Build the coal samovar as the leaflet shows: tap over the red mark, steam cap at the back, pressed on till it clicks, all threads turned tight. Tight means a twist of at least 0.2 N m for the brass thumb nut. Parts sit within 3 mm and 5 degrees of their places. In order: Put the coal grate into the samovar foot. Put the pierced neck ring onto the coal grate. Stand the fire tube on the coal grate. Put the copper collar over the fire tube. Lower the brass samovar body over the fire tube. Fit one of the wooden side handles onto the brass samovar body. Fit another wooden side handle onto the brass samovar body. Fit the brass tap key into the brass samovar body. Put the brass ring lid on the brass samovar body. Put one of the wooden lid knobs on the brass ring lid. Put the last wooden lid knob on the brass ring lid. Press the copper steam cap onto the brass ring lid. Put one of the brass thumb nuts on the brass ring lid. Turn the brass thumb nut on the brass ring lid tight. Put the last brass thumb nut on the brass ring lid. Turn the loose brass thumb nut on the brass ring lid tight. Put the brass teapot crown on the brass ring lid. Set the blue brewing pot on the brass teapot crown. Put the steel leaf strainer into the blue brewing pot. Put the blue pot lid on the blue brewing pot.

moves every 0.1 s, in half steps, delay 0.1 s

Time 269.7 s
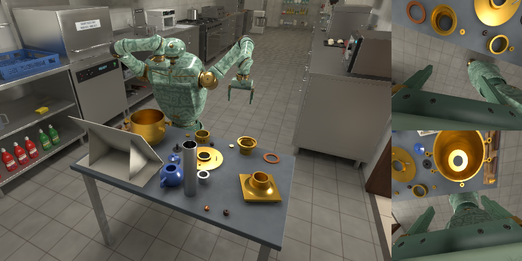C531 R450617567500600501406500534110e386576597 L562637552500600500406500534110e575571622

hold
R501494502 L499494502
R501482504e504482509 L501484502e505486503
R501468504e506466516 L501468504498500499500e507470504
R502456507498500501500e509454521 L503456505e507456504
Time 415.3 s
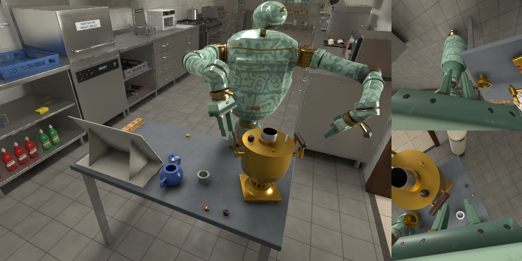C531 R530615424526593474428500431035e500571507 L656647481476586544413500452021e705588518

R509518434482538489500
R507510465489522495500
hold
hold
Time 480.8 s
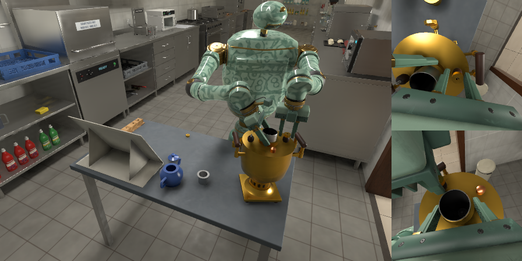C531 R573627440558577473458500409075e499602511 L589622441501600501599500487034e630587496

L502498501499388498500
L502498501501386498500
L499498502498386499500e514488493
L499498502498386499500
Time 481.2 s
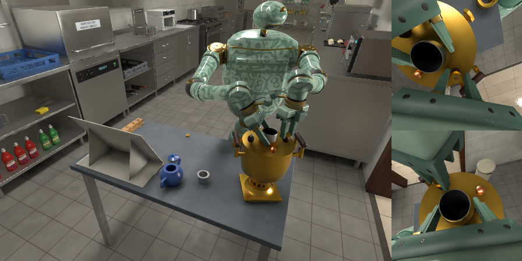C531 R573627440558577473458500409075e499602511 L589622441500600501576499565034e632585496

L502498501498386499500
L499498502501388498500
L499498502501388498500
L500498500498386499500
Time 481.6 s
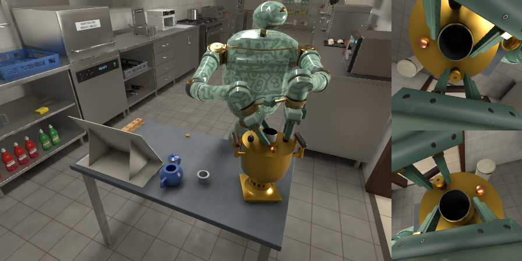C531 R573627440558577473458500409075e499602511 L589622441499600501501499600034e634583495

L502500501498386499500
L502498501500388500500
L500498500500388500500
L500498500498386499500
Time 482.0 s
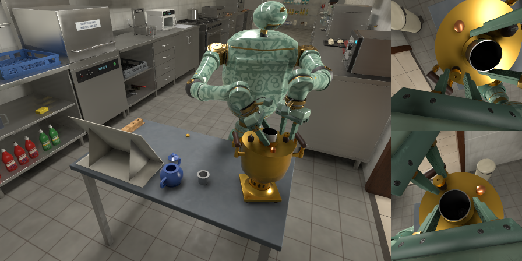C531 R573627440558577473458500409075e499602511 L589622441499600500434499575034e635581495

L499498502498386499500
L502498501500386500500
L502498501500388500500
L501498502500388500500
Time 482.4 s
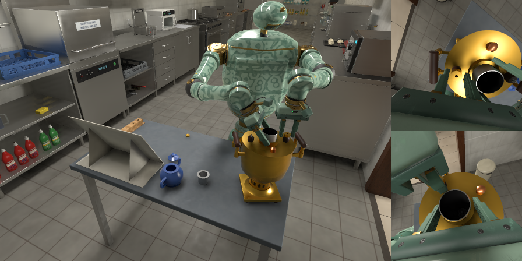C531 R573627440558577473458500409075e499602511 L589622441499600499400499499034e636579494

L499498502498386499500
L500498500498386499500
L500498500500412500500
L499498502500458500500
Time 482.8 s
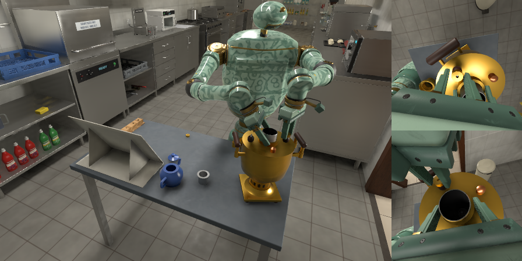C531 R573627440558577473458500409075e499602511 L589622441500600499437500422034e637576495

L499498502
L501498502500500500500
hold
hold
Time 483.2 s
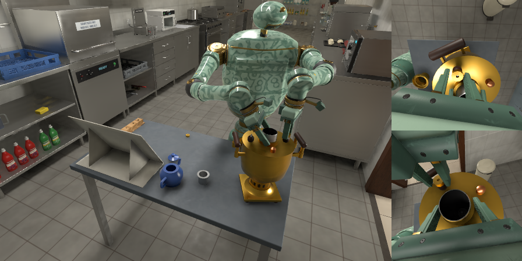C531 R573627440558577473458500409075e499602511 L589622441500600499441500419034e637575494

hold
L500500500500500500466
hold
hold
hold
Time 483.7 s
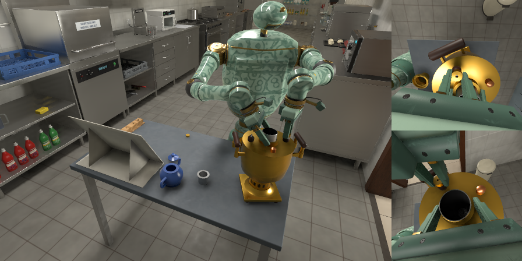C531 R573627440558577473458500409075e499602511 L589622441500600500441500419023e636575495

L499498502500508500500
L499498502500550500500
L499500502500594500500
L499500502502614501500
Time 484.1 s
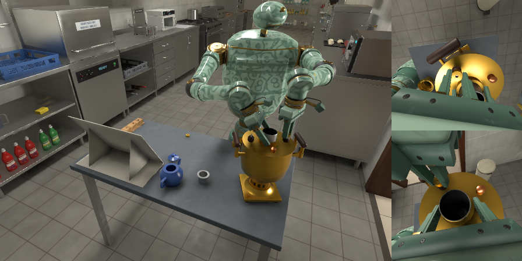C531 R573627440558577473458500409075e499602511 L589622441500600499416500445023e637577494

L499500504502618501500
L499500504502618501500
L499500504501618502500
L499500504501618502500
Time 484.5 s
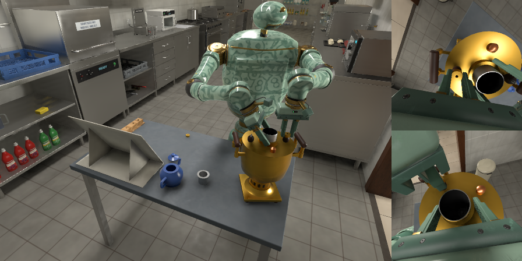C531 R573627440558577473458500409075e499602511 L589622441499600499404500530023e636580495

L497500503502618501500
L497500503504620501500
L497500505504620501500
L497500505501618502500
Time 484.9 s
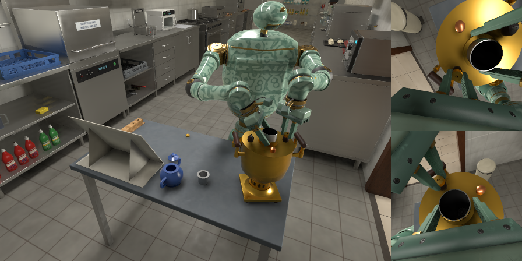C531 R573627440558577473459500409075e499602511 L589622440499600500453500588023e635582495

L497502505503618503500
L497502505503620503500
L497502505504620501500
L496502507504620501500
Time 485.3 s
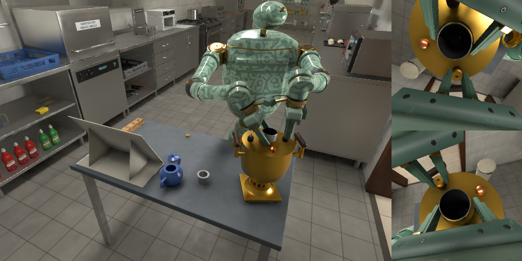C531 R573627441558577474459500409075e499602511 L589622440499600500538500593023e633584495

L498502508504618501500
L498502506504618501500
L498502506504610501500
L498502506504570501500
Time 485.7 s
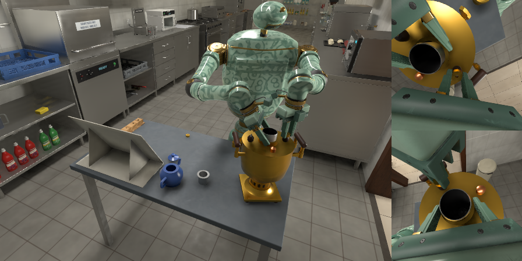C531 R573627441558577474459500409075e499602511 L589622440500600500598500521023e631586496

L498502506502528501500
L498502506502506501500
hold
L498502506502508501500
